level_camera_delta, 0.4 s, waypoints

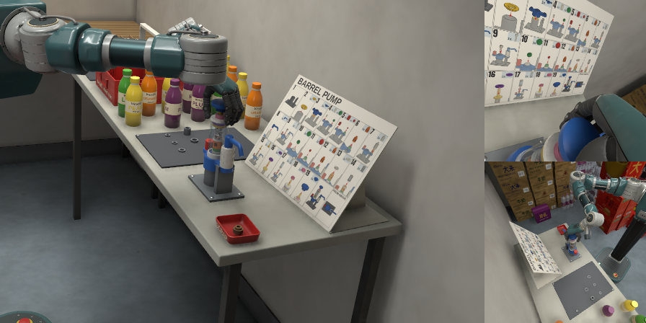R 5 566 1550, 0 100 -1, 95 -1 -31, 54, tips 14 12 125, 21 81 126, 5 81 126, -12 75 122, -28 77 109. Base. Camera 763, 4 40 91, 99 -11 0

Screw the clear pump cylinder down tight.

R499450500500500500515t501492500i500508499m499507500r500513500l500514499 B500500500
